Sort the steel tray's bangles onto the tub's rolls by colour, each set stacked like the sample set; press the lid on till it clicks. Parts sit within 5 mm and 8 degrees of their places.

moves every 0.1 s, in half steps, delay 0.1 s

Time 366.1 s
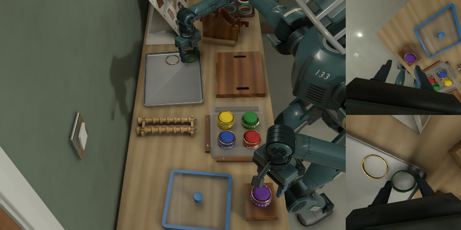C552 R493801568502600498577500563064e555744609 L545746376500600500441500581060e616710363

R549472419502500501500
R555480407
R556484405
R555484404e463472480 Le500500500
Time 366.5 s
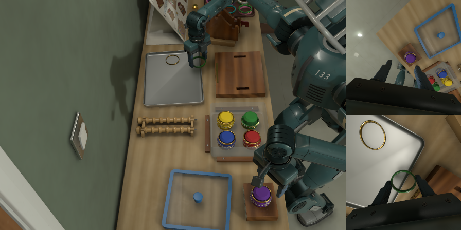C552 R504795549501600499577500563064e551742607 L545746376500600500441500581060e616710363

R555484404e455462471
R556482403500500500500e448458465
R557486404e442454452
R557484404e440446442
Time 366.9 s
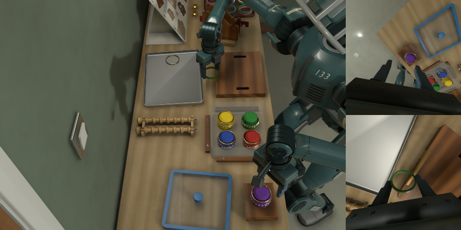C552 R515792530501600500577500563064e543736602 L545746376500600500441500581060e616710363

R556484403
R556484401
R556486403500500500500
R557488404
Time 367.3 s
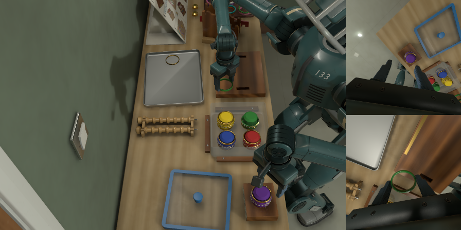C552 R527789509501600500577499563064e529724586 L545746376500600500441500581060e616710363

R556490403e458452386
R556494401e467454377
R556498401e477464376
R551504411
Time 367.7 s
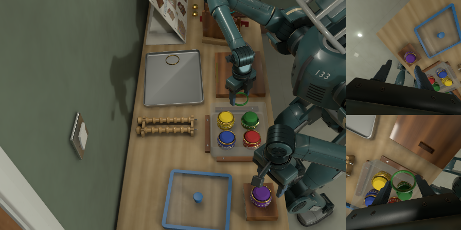C552 R541787485500600501577499563064e518711554 L545746376500600500441500581060e616710363

R542508427
R524510456
R507510483
R500508496500500500500
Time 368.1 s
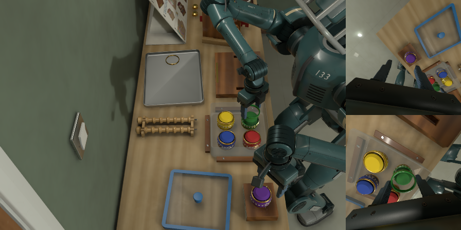C552 R547789475500600500577499563064e517710541 L545746376500600500441500581060e616710363

R499506497
hold
hold
hold
R500514500
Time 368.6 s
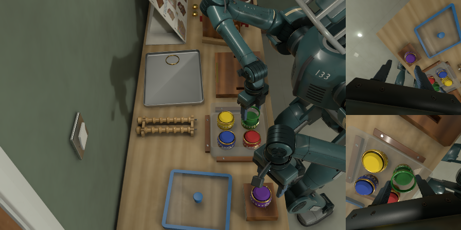C552 R547790475500600501577499563064e517711539 L545746376500600500441500581060e616710363

R498530499
R498538499
R500536500
R502524501
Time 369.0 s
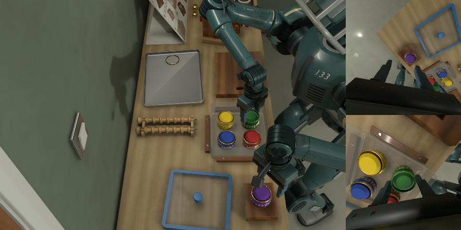C552 R547796475500600501577499563064e515715537 L545746376500600500441500581060e616710363

R500512500499500502510
R500504500499500502508
R500502500
hold
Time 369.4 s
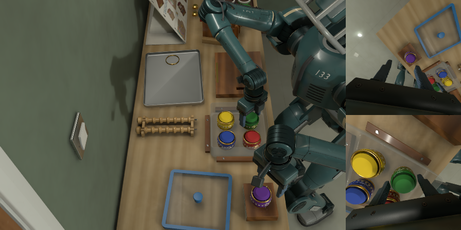C552 R547799475500600500577500563072e515715536 L545746376500600500441500581060e616710363

hold
hold
R500476500
R497452505
R482444524e512476550
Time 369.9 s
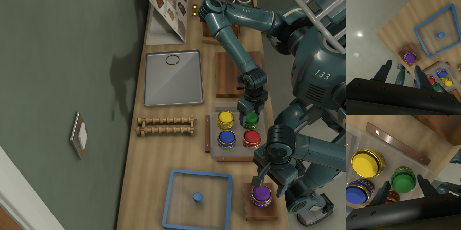C552 R547797475500600500577500563072e515714537 L545746376500600500441500581060e616710363

R463448546501498498500e513482580
R448470565e512502598
R439494578e515520606
R435504581
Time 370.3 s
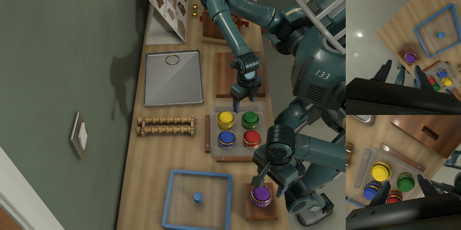C552 R540787484500600500577500564072e518712553 L545746376500600500441500581060e616710363

R436504579
R436506579501498503500
R435508581
R435510581e540534577
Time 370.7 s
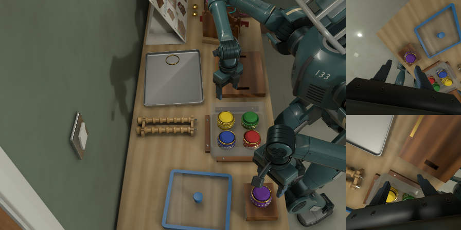C552 R526788502500600500576500564072e524720576 L545746376500600500441500581060e616710363

R435512581e541532566
R435514581502498501500e541532559
R436514579
R436512579
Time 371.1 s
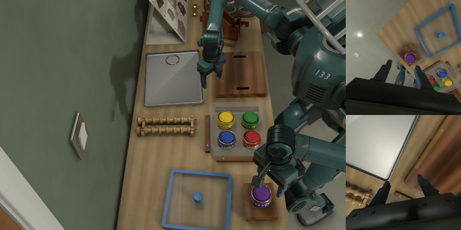C552 R512790520500600500576500565072e533727592 L545746376500600500441500581060e616710363

R437512582
R436512579
R436512579502498501500
R436512579
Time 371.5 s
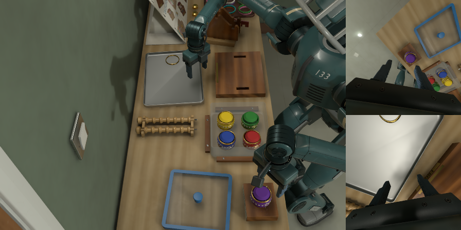C552 R496793540500600500575500566072e541735600 L545746376500600500441500581060e616710363

R436512579
R436512579
R437512577e500498500
R443510571500498500500e494494494
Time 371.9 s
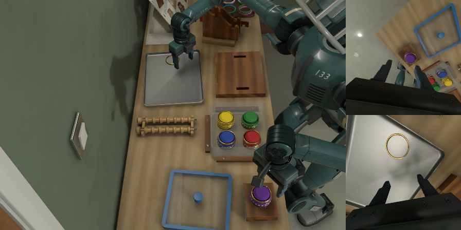C552 R482796558500600500575500566072e542737602 L545746376500600500441500581060e616710363

R451508560e490496492
R467506539e492498493
R482502520
R491500509
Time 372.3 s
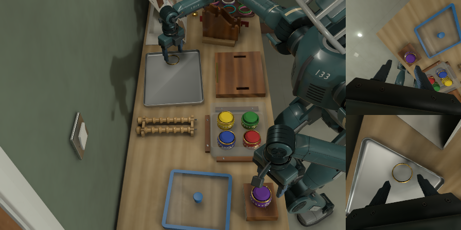C552 R473798569501600500574499567072e541736600 L545746376500600500441500581060e616711363

hold
hold
hold
hold
R498514499
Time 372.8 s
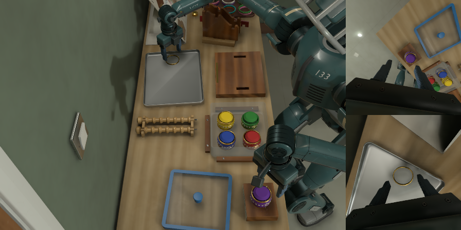C552 R472798570501600500574500567072e541736600 L545746376500600500441500581060e616710363

R498526499
R500532500
R500530500
R500522500
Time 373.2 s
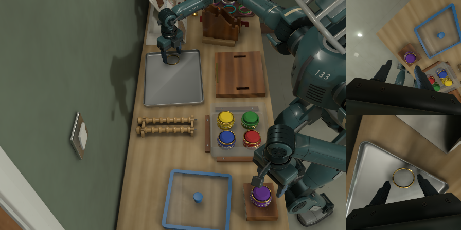C552 R472802570501600500574499567072e540737600 L545746376500600500441500581060e616710363

R500510500
hold
hold
R500500500500500500486
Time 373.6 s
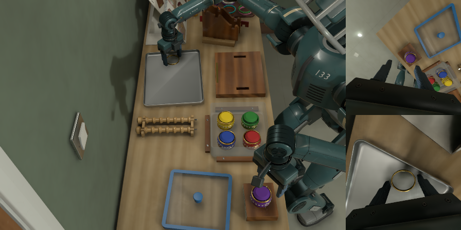C552 R472806570501600500574499567072e540737599 L545746376500600500441500581060e616710363

hold
hold
hold
R501496498
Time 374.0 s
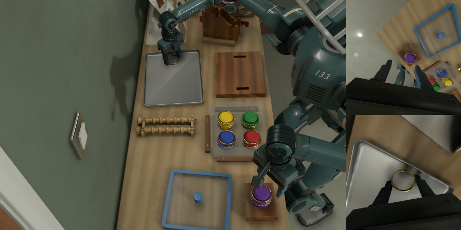C552 R472806570501600500574499567062e540737599 L545746376500600500441500581060e616710363

R507478492500500500496
R515458481
R537460454
R557474429
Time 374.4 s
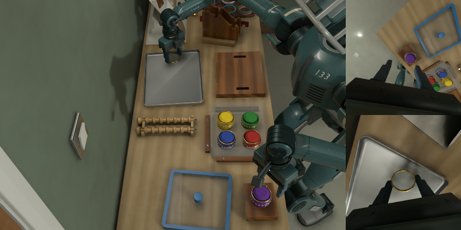C552 R475800566500600500574500567062e541737600 L545746376500600500441500581060e616710363

R566480417
R568484414
R569486412
R568486414
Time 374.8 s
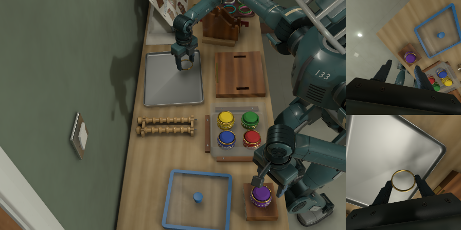C552 R489795548500600501574500567062e542737601 L545746376500600500441500581060e616710363

R568486414
R568486414
R570486413
R568486414e463466459
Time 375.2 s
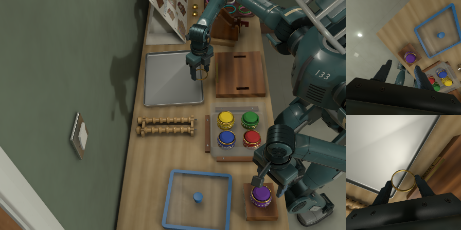C552 R506792527500600501574500567062e536733595 L545746376500600500441500581060e616710363

R568486414
R568486414
R569486412
R568488414e457460417
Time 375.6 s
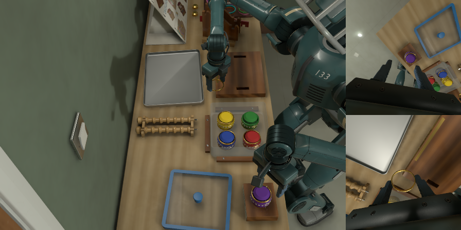C552 R519789510500600501574500567062e528726586 L545746376500600500441500581060e616710363

R569492412e460458407
R569494412e464462398
R568496414e472468393
R568496414e479472388
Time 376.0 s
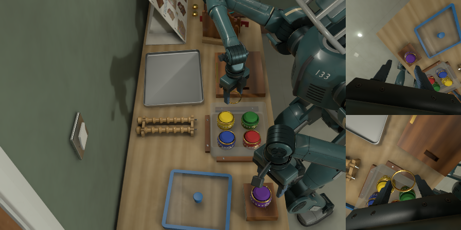C552 R534787491500600501574500567062e519718565 L545746376500600500441500581060e616710363

R560502423e488482398
R549510436e493490412
R528512461
R511510483
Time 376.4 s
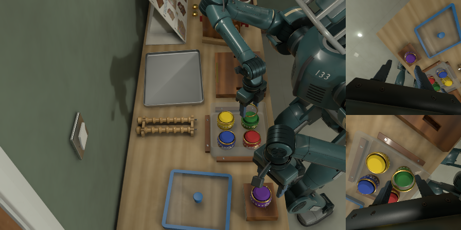C552 R547788475500600501574499567062e516713540 L545746376500600500441500581060e616710363

R502508496
hold
R500502500
hold
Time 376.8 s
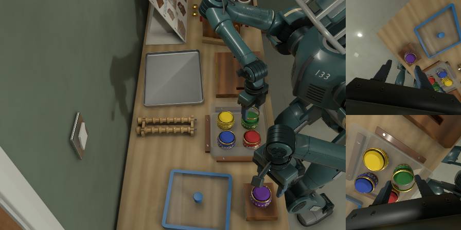C552 R547789475500600500575500567062e516713540 L545746376500600500441500581060e616710363

hold
hold
R499524502
R499544502
R500536500
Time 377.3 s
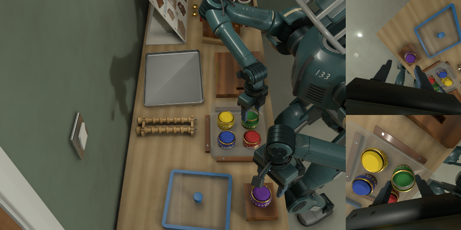C552 R547793475500600500574500567062e515715539 L545746376500600500441500581060e616710363

R500516500500500500510
R500504500500500500508
hold
hold
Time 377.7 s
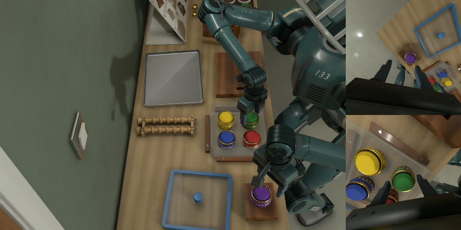C552 R547797475500600500574499567070e514717538 L545746376500600500441500581060e616710363

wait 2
R500474500 L483514507
R495446504 L463528514
R479430522 L445542522e451496514
R460428544 L430552528e439498519
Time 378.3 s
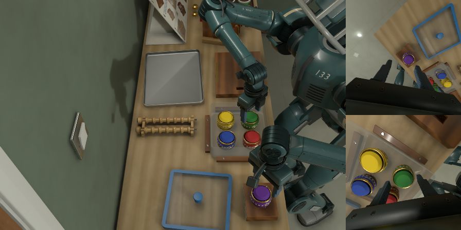C552 R547791475500600500575500567070e515715540 L541749378501600500441500581060e613711364

R445440563 L425554529e433506523
R435454574 L424558531e429512525
R433460577 L422558530e429516530
R430460578 L422558530
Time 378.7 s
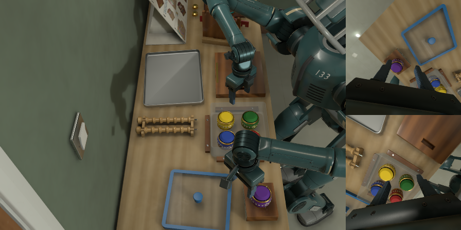C552 R533776490501600500575500567070e521714567 L523763385501600500441500581060e594712371

R431462576 L425558529
R430462578e536518572 L425560529
R430460578e535514560 L430562528
R430460578e531518551 L434566525
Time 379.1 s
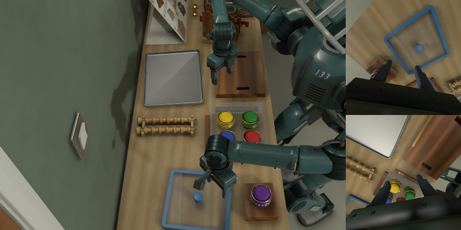C552 R518767507501600500574500567070e529719583 L506776392501600500441500581060e578720380

R429462575e526514539 L446566520
R433462573 L456560517
R447470560 L472540510
R461480542501500503500 L485520506
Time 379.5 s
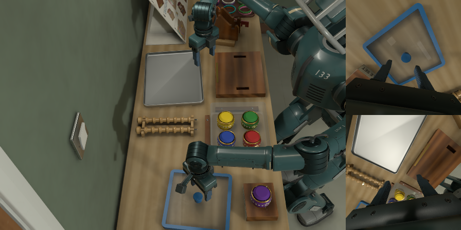C552 R504759523501600500575499567070e534722590 L495790396501600500441500581060e568728388

R480488521 L495508502
L497504501499500502500
R498500499 L498502499
hold
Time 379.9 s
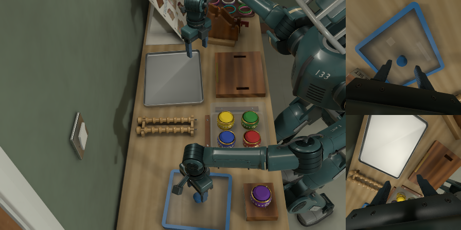C552 R500757528500600500574500567070e534722591 L494792397500600500441500581060e568729389

hold
L501516494500500500486
L500534488
L499542490
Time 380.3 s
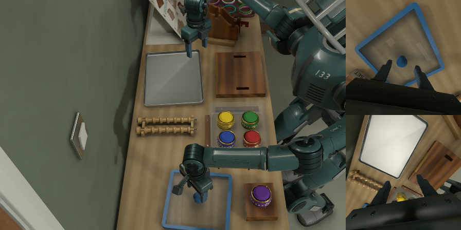C552 R500757528500600500574500567070e534722591 L494794396500600500441500581051e568731388

L501540498
L501528503
L500514500
hold
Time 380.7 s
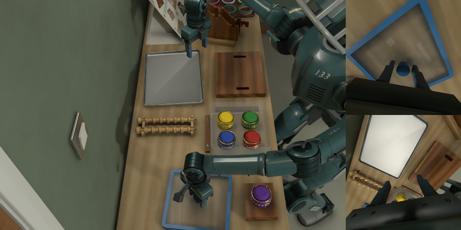C552 R500757527500600500574500567070e534722591 L494802395500600500441500581046e567734388

hold
L500500500500500500460
L500500500500500500460
L500500500500500500460
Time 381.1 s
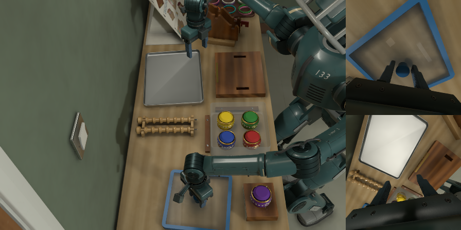C552 R500757527500600500574500567070e534722591 L494802395500600500441500581035e567734388

L500500500500500500465
hold
hold
L500496500
L500474500
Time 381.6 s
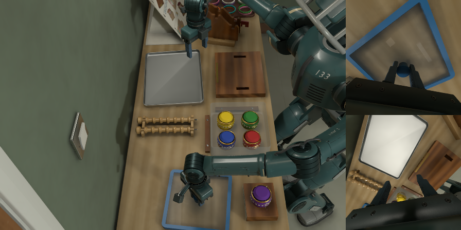C552 R500757527500600500574500567070e534722591 L494802395500600500441500581030e567734388

L500446500
L501416503
L506404510
L523420538500498500500e518446496
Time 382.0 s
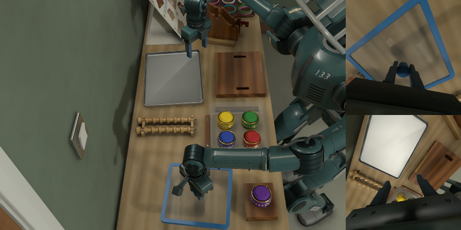C552 R500757527500600500574500567070e534722591 L494785396500600500441500581030e569726388

L540448568500496500500e526448489
L551476585500496500500e526460487
L555492592501496498500e521470491
L557500593503496499500e515474497
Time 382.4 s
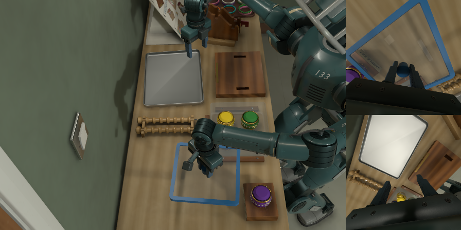C552 R500757527500600500574500567070e534722591 L504778413500600499439500579030e574717386

L557502595503496499500
L557500595501496498500
L556498594501496498500
L556500594500496500500
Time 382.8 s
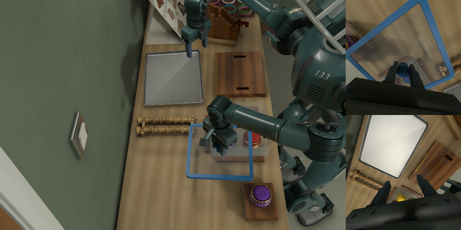C552 R500757527500600500574500567070e534723591 L516778431500600500436500577030e575713387

L557500593500496500500e493474530
L557500595501496498500e489472537
L555500592501496498500e487476541
L549508581500496500500
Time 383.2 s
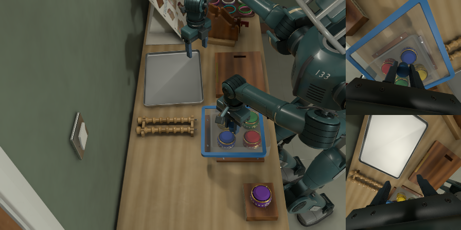C552 R500757527500600500574500567070e534722591 L528778452500600500434500575030e574707394

L540514565
L523516538503498499500
R500500500 L508514514
L501508503
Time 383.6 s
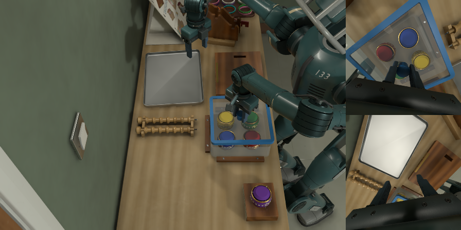C552 R500757527500600500574500567070e534722591 L535781464500600500432500574030e570705401

L500504500
hold
hold
hold
L499504493501502503500
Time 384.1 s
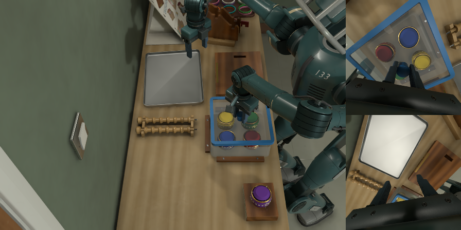C552 R500757527500600500574500567070e534722591 L535782464500600500432500574030e570706401

L498508487504504505500
L499512490505502503500
L499514497504500502500
L499510502
